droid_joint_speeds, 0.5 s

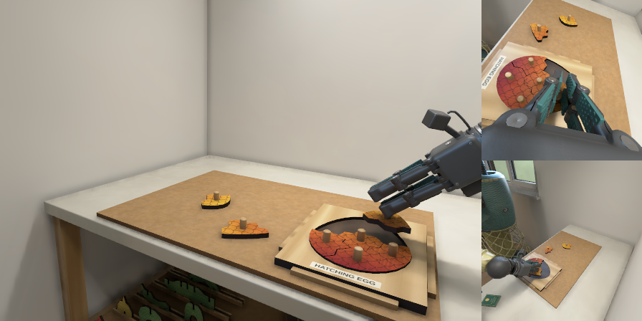R joints 119 48 36 87 -9 -52 85, 820 -277 88, 4 75 -67, 100 -6 -1, 10. Torso joints 575. Camera 287 -280 256, 86 45 -23, 47 -88 3

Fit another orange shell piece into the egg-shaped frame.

[-0.03, 0.00, 0.00, -0.01, 0.00, 0.00, -0.04, 1.00, -0.001]
